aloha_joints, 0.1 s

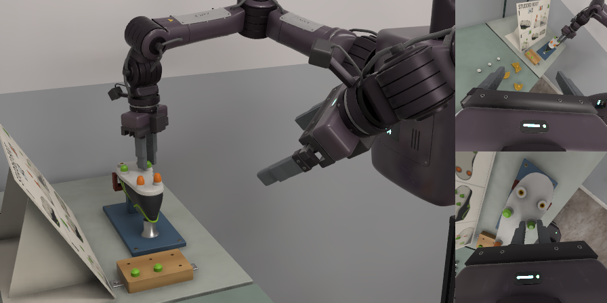R joints 122 59 -126 83 -84 16 161, 508 -420 150, 0 0 -100, -77 -63 0, 24. L joints 65 82 -29 119 -66 36 -72, 457 204 377, 36 -76 -55, -72 -60 36, 110. Torso joints 724. Base. Camera 809 945 656, -32 -89 -33, -94 34 -1
[1.143, 1.434, -0.510, 2.069, -1.145, 0.622, -1.259, 1.00, 2.125, 1.022, -2.193, 1.454, -1.468, 0.287, 2.815, 0.22, 0.724, 0.000, 0.000, 0.000]

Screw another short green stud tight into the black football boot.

[1.138, 1.438, -0.511, 2.071, -1.140, 0.622, -1.259, 1.00, 2.146, 1.014, -2.227, 1.460, -1.449, 0.301, 2.395, 0.22, 0.725, 0.000, 0.000, 0.000]
